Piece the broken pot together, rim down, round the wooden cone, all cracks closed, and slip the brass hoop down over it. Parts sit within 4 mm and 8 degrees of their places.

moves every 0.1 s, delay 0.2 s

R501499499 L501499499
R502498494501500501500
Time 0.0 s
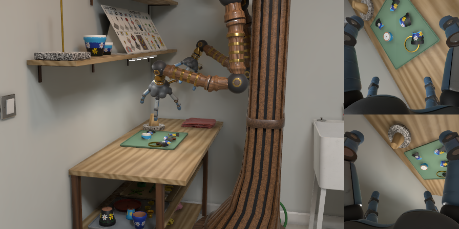C511 R515579981449586499496496400195t500390679i609500679m500609679r391500679e629559925 L483600843501579561597513482195t500610679i610500679m500390679r390500679e583560776

R502496485502501502500
R503493473504501504500
R504492459505501506500
R506494450506501508500
R506498447506502509500 L501500499
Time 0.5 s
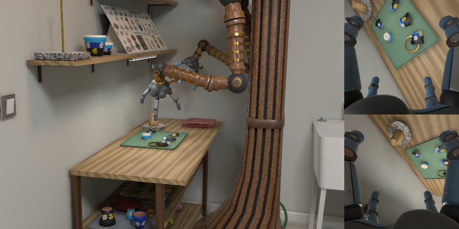C511 R515577973445584504495501400195t500390679i609500679m500609679r391500679e637556925 L483600843501579561597513482195t500610679i610500679m500390679r390500679e583560776

R505502447506502509500
R504506449506501508500
R503507458504500507500
R503506470502500505500
R502504483501500503500
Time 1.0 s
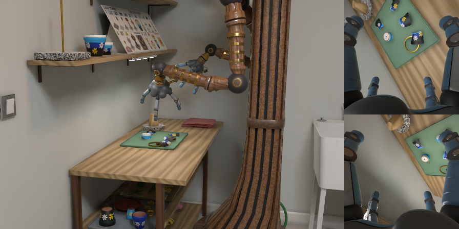C511 R517577945434574515490512401195t500390679i609500679m500609679r391500679e663544919 L483600842501579561597513482195t500610679i610500679m500390679r390500679e583560777

R501502494
hold
hold
hold
hold
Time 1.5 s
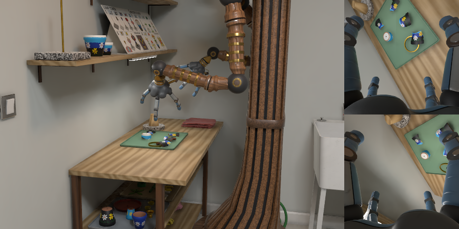C511 R517578938431571517490513401195t500390679i609500679m500609679r391500679e668541915 L483600842501579561597513482195t500610679i610500679m500390679r390500679e583560776

hold
R502499499
hold
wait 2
B499498505
B496494518
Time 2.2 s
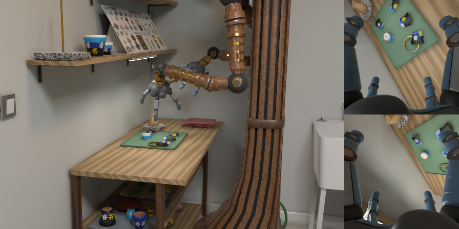C511 R518578938431571517490513401195t500390679i609500679m500609679r391500679e669541915 L483600842501579561597513482195t500610679i610500679m500390679r390500679e583560776

B491489534
B488484548
B486480558
B485478563
R501500502 B484478563
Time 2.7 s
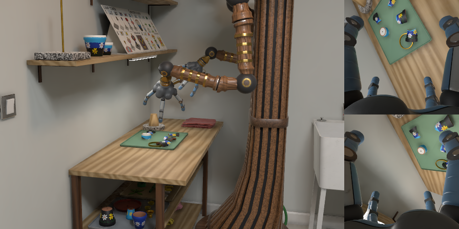C511 R513578931430571508502513401195t500390679i609500679m500609679r391500679e667540925 L490600832494579561599513493195t500610679i610500679m500390679r390500679e594560778

B486480559
B489483550
B492488536
B495494519
B498498506
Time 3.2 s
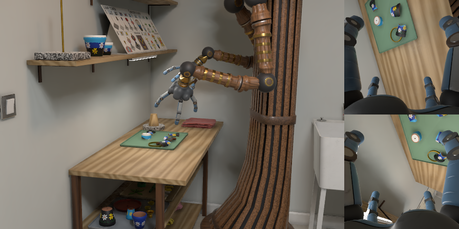C511 R507578919430571493523513404195t500390679i609500679m500609679r391500679e658541946 L507599817480579558598514515195t500610679i610500679m500390679r390500679e621560787

B500500502
B500499503
B499498504
B498498506
B497498508
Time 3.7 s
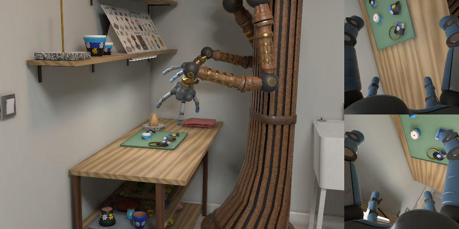C511 R506578916430571491526513404195t500390679i609500679m500609679r391500679e656541949 L508600814479579558598513518195t500610679i610500679m500390679r390500679e625560789

B497497509
B497496510
B497496512
B497496514
B497495514
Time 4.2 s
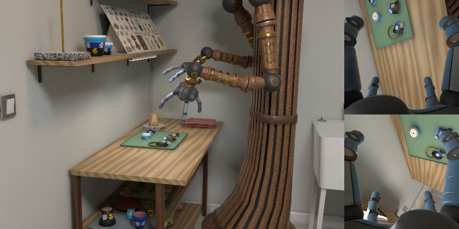C511 R506578915430571488529513405195t500390679i609500679m500609679r391500679e654541952 L512600813477579557597513521195t500610679i610500679m500390679r390500679e628560791

B496495515
B496495516
B496494516
B496494516
B496494517
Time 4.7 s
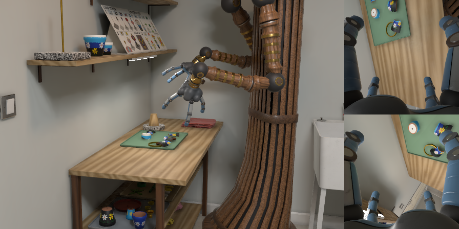C511 R505578911431571484535513407195t500390679i609500679m500609679r391500679e651541956 L516600809474579555595513527195t500610679i610500679m500390679r390500679e634560794

B496494517
B495495517
B495495517
B496495517
B496495516
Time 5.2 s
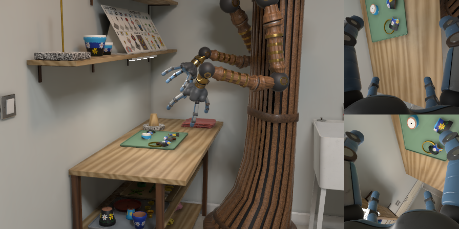C511 R504579906432571480541513410195t500390679i609500679m500609679r391500679e647541962 L522600806470579553593513533195t500610679i610500679m500390679r390500679e641560799

B496495515
B497495514
B497495513
B497496512
B497497511
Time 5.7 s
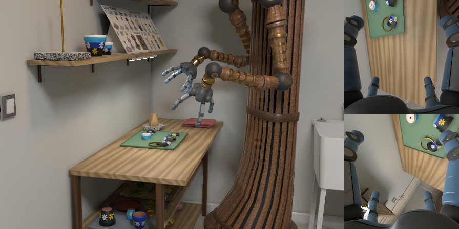C511 R504578902434571476546513412195t500390679i609500679m500609679r391500679e642541966 L528600803467579551591513539195t500610679i610500679m500390679r390500679e647560803

B498497509
B498497508
B498498506
B499499505
B499499503
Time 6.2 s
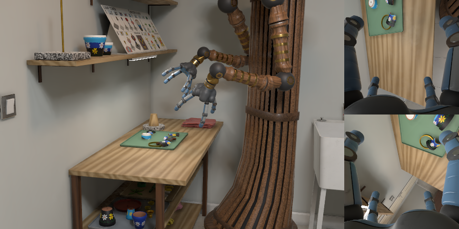C511 R503578900435571473549513414195t500390679i609500679m500609679r391500679e640541969 L531600802465579550590513542195t500610679i610500679m500390679r390500679e650560806

hold
hold
B500500501
B500499502
B500499503
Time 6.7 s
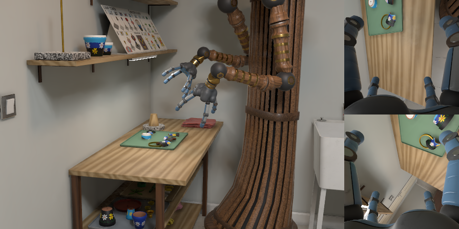C511 R503578899435571473550513414195t500390679i609500679m500609679r391500679e639541970 L532600802465579550590513543195t500610679i610500679m500390679r390500679e651560807

B499499503
B499499504
B499498505
B498498506
B498498506
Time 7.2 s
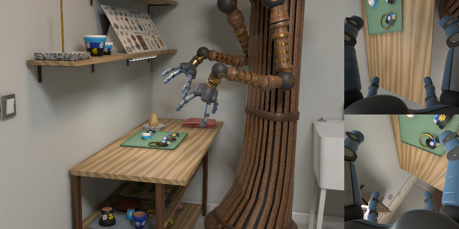C511 R503578899435571472551513415195t500390679i609500679m500609679r391500679e638541970 L533600801464579550589513544195t500610679i610500679m500390679r390500679e652560808

B498498506
B498498507
B498497508
B498497508
B498497508
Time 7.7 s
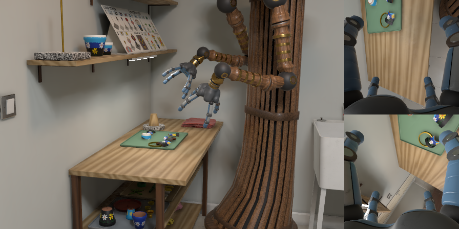C511 R503578897436571470553513416195t500390679i609500679m500609679r391500679e636541972 L536600800463579548588513546195t500610679i610500679m500390679r390500679e655560810

B498497508
B498497509
B498498509
B498498508
B501500498
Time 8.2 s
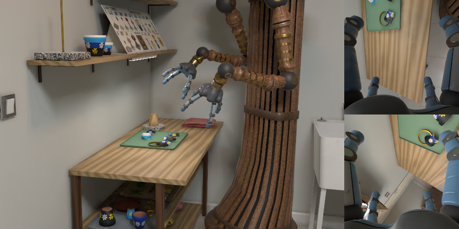C511 R503578895437571469556513418195t500390679i609500679m500609679r391500679e634541974 L539600799461579547586513549195t500610679i610500679m500390679r390500679e657560813

hold
hold
hold
hold
hold
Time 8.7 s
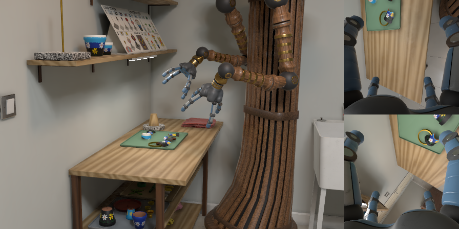C511 R503578895437571468556513418195t500390679i609500679m500609679r391500679e633541975 L539600799461579547586513549195t500610679i610500679m500390679r390500679e657560813

hold
hold
hold
hold
hold
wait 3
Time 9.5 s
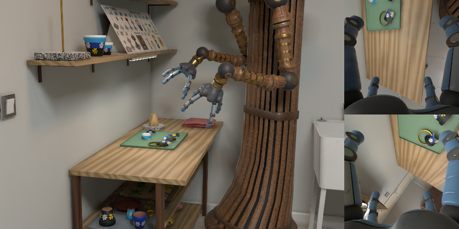C511 R503578895437571468556513418195t500390679i609500679m500609679r391500679e633541975 L539600799461579547586513549195t500610679i610500679m500390679r390500679e657560813

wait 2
B501501497
B502502493
B502503491
B502503493
R501501500 L501501500 B500499502
R501506500e500506500 L501506500e500506500
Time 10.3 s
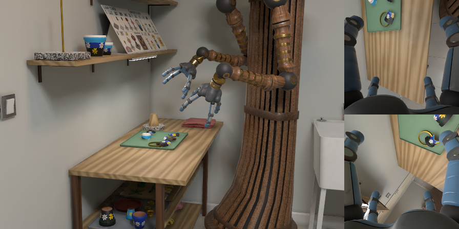C511 R503578896436571470554513417195t500390679i609500679m500609679r391500679e635541973 L537600800462579548587513547195t500610679i610500679m500390679r390500679e656560812

R501514502e500515500 L501513502e500515500
R501521503e500520500 L501520503e500520500
R501523500e500520500 L501524500e501521500
R501523499e500520500 L501524499e501520500
R501520500e500520500 L501520499e500520500
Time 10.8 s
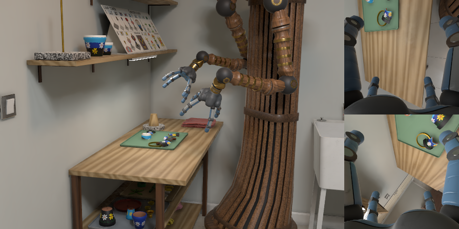C511 R503586896436571469555513417195t500390679i609500679m500609679r391500679e634546974 L537607800462579548587513548195t500610679i610500679m500390679r390500679e656566812

R501512500e499520500 L501512500e499520500
R501504501e499512500
Re500503499
hold
R501500500
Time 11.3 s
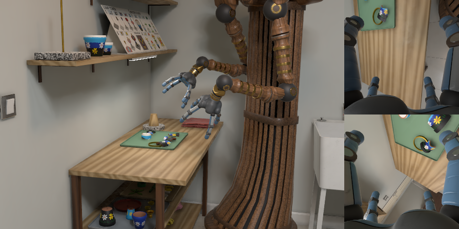C511 R503593896436571469555513417195t500390679i609500679m500609679r391500679e634556974 L537615799462579548587513548195t500610679i610500679m500390679r390500679e656576812

hold
R500501502500500501500t500504500i496500500m500496500r504500500
R495505507500501505500t500509500i491500500m500491500r509500500
R489511514501501509500t500511500i488500500m500488500r512500500
R481519523503502511500t500510500i489500500m500489500r511500500
R473527531506504510500t500507500i489500500m500489500r511500500
